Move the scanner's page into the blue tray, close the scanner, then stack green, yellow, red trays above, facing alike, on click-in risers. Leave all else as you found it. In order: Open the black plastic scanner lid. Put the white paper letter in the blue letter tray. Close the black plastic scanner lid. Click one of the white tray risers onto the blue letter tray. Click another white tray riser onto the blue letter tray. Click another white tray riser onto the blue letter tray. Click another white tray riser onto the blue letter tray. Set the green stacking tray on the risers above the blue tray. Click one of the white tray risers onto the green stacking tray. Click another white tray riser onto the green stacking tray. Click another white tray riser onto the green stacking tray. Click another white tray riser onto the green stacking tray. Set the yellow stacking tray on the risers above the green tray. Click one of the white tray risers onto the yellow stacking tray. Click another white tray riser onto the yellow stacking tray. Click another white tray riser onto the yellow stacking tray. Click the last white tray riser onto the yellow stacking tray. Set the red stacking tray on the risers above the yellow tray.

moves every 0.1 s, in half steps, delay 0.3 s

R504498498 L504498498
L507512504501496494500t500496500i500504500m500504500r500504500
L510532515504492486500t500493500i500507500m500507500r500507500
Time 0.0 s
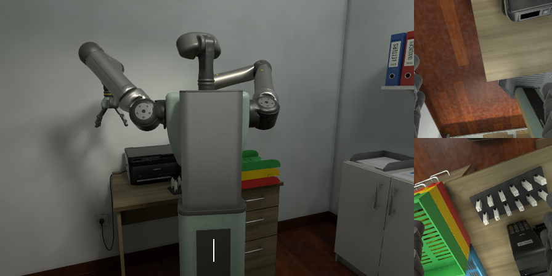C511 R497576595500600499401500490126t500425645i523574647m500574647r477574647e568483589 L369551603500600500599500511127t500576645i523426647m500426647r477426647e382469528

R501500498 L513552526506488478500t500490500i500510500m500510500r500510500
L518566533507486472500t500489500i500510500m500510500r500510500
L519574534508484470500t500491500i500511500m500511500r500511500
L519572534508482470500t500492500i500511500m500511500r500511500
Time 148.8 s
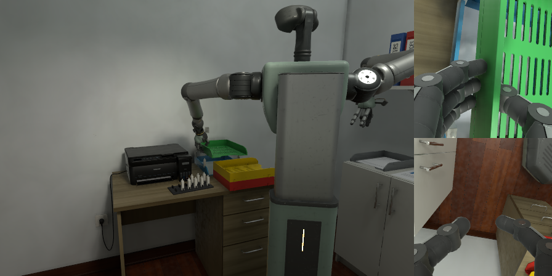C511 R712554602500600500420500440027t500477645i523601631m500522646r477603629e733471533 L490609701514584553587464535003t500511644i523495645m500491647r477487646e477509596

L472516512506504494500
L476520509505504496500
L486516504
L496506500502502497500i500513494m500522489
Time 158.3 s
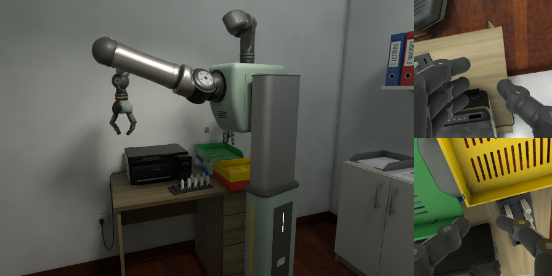C511 R528587655483598494516497401027t500477645i523601631m500522646r477603629e606486663 L400554557500600500401500489030t500525645i523478647m500478647r477477647e414473486

hold
hold
R481516484501496503500
R456534468499490506500
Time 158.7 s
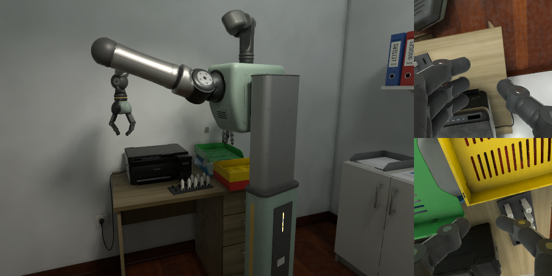C511 R526587654483598494516497401027t500477645i523601631m500522646r477603629e606486663 L399554557501600500401501489030t500525645i523478647m500478647r477477647e414473487

R438548455499486506500
R430554450498484508500
R425556445498484511500e421534509
R425554445498484511500
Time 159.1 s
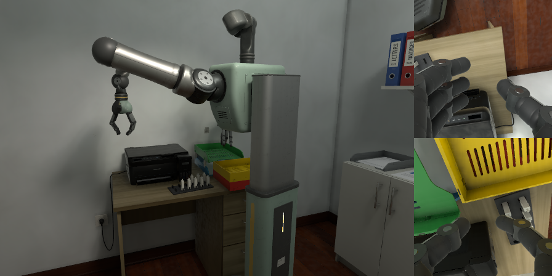C511 R522591651482598494520497402027t500477645i523601631m500522646r477603629e601488664 L400554557500600500401500489030t500525645i523478647m500478647r477477647e414473487

R428554449499484509500
R429556447498484511500
R429556447498486511500
R430552450498486511500e427548486
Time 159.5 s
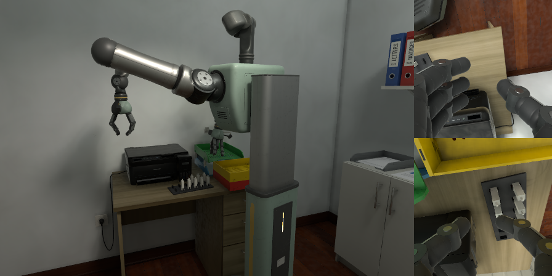C511 R506603640477597490531498405027t500477645i523601631m500522646r477603629e584495666 L399554557500600500401500489030t500525645i523478647m500478647r477477647e414473487

R439546458499486509500e436540483
R455536467500490507500e449530484
R477520480500494504500e471518490
Re490506497
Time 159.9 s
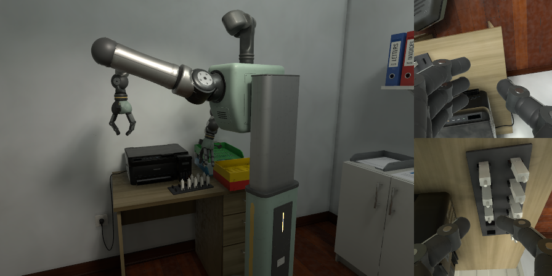C511 R490616629472595486542499409027t500477645i523601631m500522646r477603629e567506664 L399554557500600500401500489030t500525645i523478647m500478647r477477647e414473486

hold
hold
hold
hold
